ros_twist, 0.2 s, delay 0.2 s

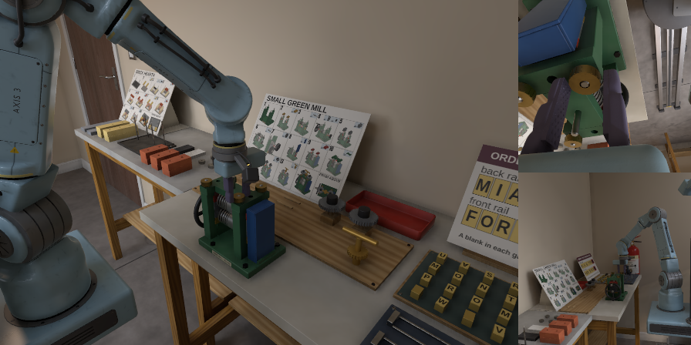R 386 -199 1033, -1 0 -100, -100 8 1, 32. Base. Camera 0 -670 1369, 64 64 -42, 71 -71 -1

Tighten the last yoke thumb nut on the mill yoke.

twist: {linear: {x: 0.021, y: -0.015, z: -0.004}, angular: {x: -0.01, y: 0.00, z: 1.59}}
gripper: {position: 0.018}
cmd_vel: {linear: {x: 0.000, y: 0.000}, angular: {z: 0.00}}
